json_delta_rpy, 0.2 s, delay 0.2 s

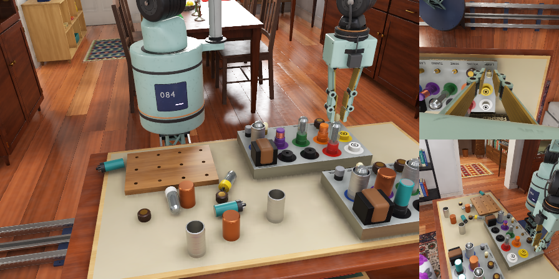R 530 495 98, 0 0 -100, 13 99 0, 25. Base. Camera 1453 -40 617, -85 12 -52, 16 99 -3

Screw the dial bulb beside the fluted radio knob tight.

{"arm": {"rotation": {"roll": 0.0, "pitch": 0.0, "yaw": 17.7}}}
